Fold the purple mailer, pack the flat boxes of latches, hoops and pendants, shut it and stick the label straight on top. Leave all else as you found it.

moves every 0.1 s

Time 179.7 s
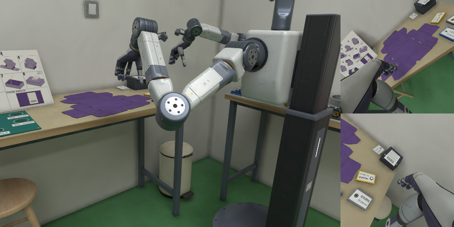C518 R512544614500600500435500576096t515488623i521606624m504606625r487607622l472604602e605513626 L465548502500600500565500424096t515512623i521394624m504394625r487393622l472396602e505559433

hold
B500500504
B500500515
B500500530
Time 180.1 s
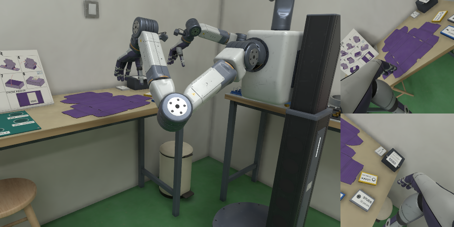C518 R509544612500600500433500574096t515488623i521606624m504606625r487607622l472604602e602513626 L465548498500600500567500426096t515512623i521394624m504394625r487393622l472396602e506559431

B500500544
B500500555
B500500564
B500500569
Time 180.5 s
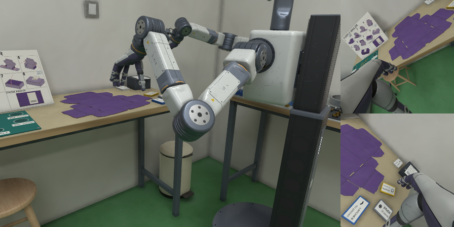C518 R494544594500600500423500563096t515488623i521606624m504606625r487607622l472604602e583513622 L468548475500600500578500437096t515512623i521394624m504394625r487393622l472396602e519560414

B500500571
B500500572
B500500567
B500500560
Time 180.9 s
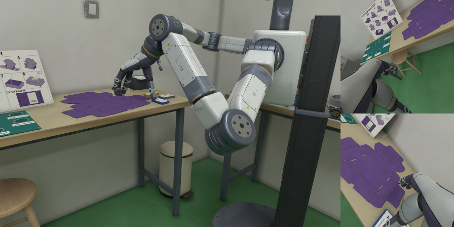C518 R476544562500600500410500544096t515488623i521606624m504606625r487607622l472604602e559513611 L478548441500600500590500457096t515512623i521394624m504394625r487393622l472396602e540560395

B500500550
B500500537
B500500522
B500500509
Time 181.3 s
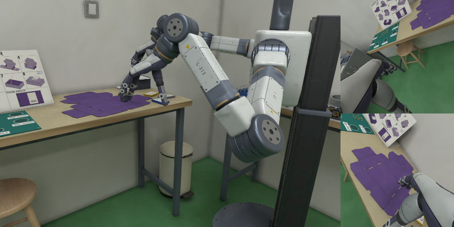C518 R471544548500600500406500535096t515488623i521606624m504606625r487607622l472604602e546513604 L485548427500600500594500466096t515512623i521394624m504394625r487393622l472396602e554560387

hold
hold
hold
hold
hold
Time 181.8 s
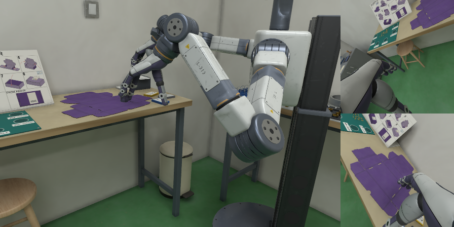C518 R471544548500600500406500535096t515488623i521606624m504606625r487607622l472604602e546513604 L485548428500600500594500466096t515512623i521394624m504394625r487393622l472396602e554559387

L499501501501501500500
L495502504502502500500
L490504508503503500500e494504505
L486507511505505500500e490507509
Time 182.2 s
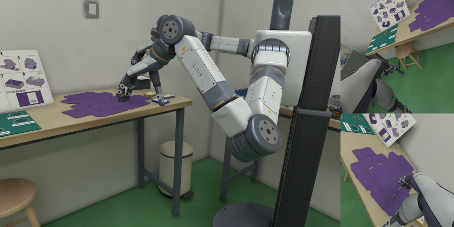C518 R471544548500600500406500535096t515488623i521606624m504606625r487607622l472604602e546513604 L482550430500600503593501462096t515512623i521394624m504394625r487393622l472396602e553560388

L481509516507507499500e488509511
L477510521508509500500e484508514
L474510527509510501500e482509517
L470512533510512501500e478509520
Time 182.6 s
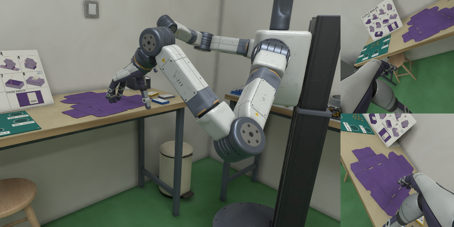C518 R471544548500600500406500535096t515488623i521606624m504606625r487607622l472604602e546513604 L472554441502599516586507450096t515512623i521394624m504394625r487393622l472396602e546564393

L468511538510512502500e475507522
L466510545510513503500e473506525
L465508550509514503500e471502527
L466506553508513504500e470498528
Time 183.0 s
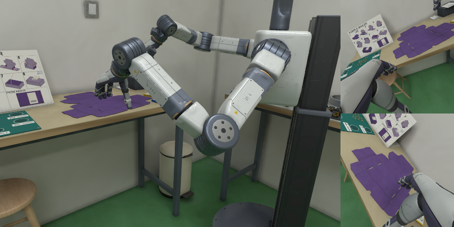C518 R471544548500600500406500535096t515488623i521606624m504606625r487607622l472604602e546513604 L456558461503596528574517435096t515512623i521394624m504394625r487393622l472396602e533565404

L467504557507513506500e470496529
L469501558506512507500e470492530
L471499557504511507500e471488530
L474497556503510508500e473484528
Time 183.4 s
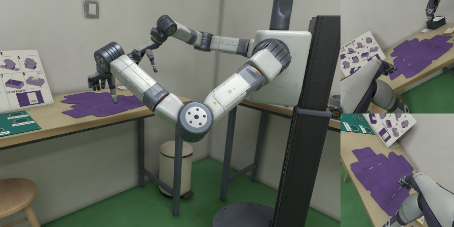C518 R471544548500600500406500535096t515488623i521606624m504606625r487607622l472604602e546513604 L443558485500594535559528424096t515512623i521394624m504394625r487393622l472396602e520561417

L476496552501508508500e475482526
L478494547500507508500e478481525
L481494540499506509500e481481522
L483493534498505509500e485481518
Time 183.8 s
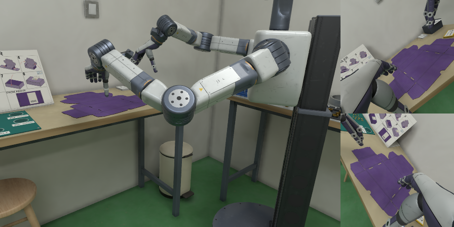C518 R471544548500600500406500535096t515488623i521606624m504606625r487607622l472604602e546513604 L433556505493594534547533418096t515512623i521394624m504394625r487393622l472396602e509553427

L486493527498504508500e488483515
L488494520498502506500e491485512
L491496515499501505500e494489508
L494496510499501504500e496493506
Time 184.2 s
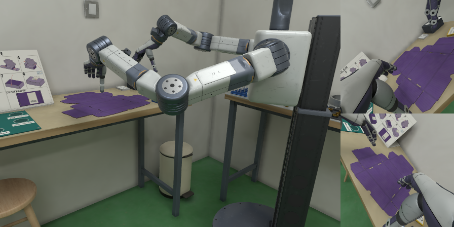C518 R471544548500600500406500535096t515488623i521606624m504606625r487607622l472604602e546513604 L428554513486594531541534415096t515512623i521394624m504394625r487393622l472396602e505546433

Le498497503
hold
L500500500
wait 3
R500501498498500500500
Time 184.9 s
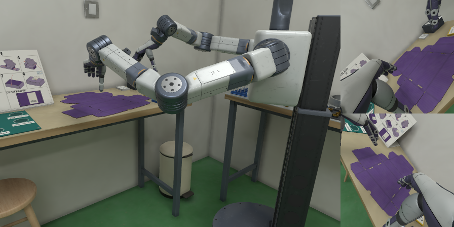C518 R471544548500600500406500535096t515488623i521606624m504606625r487607622l472604602e546513604 L427553513485594531540534415096t515512623i521394624m504394625r487393622l472396602e504545434

R500502495495501500500
R500503491492501499500e500500500
R500504487488502499500e502499503
R501505483484503498500e502498503
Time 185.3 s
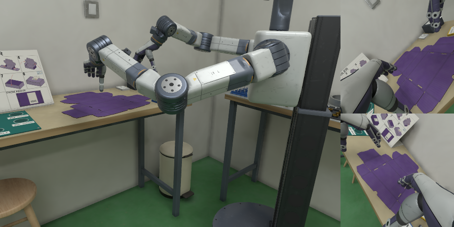C518 R471545544501599488407506536096t515488623i521606624m504606625r487607622l472604602e547514604 L427553513485594531540534415096t515512623i521394624m504394625r487393622l472396602e504545434

R502505479480504497500e503501505
R502502476476506496500e502503504
R502500473472508495500e502502504
R502497471468510493500e504503506
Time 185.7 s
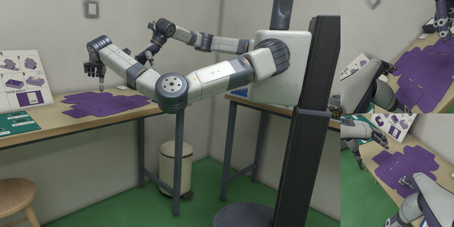C518 R473546532505589454411525539096t515488623i521606624m504606625r487607622l472604602e547514606 L427553513485594531540534415096t515512623i521394624m504394625r487393622l472396602e504546434

R502491470465512491500e505502508
R501485470462515488500e504502506
R500479473460517486500e504503507
R496474477456519483500e505505508 Le500498500
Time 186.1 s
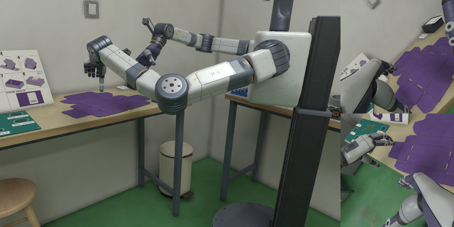C518 R473539518503551414427560533096t515488623i521606624m504606625r487607622l472604602e549516609 L427554513486594531540534415096t515512623i521394624m504394625r487393622l472396602e504546434

R492466483453521479500e506503508 Le499497500
R488465492453522476500e506506508
R481461502451524474500e506504508 Le500500499
R476462513448525470500e507505509 Le500499499
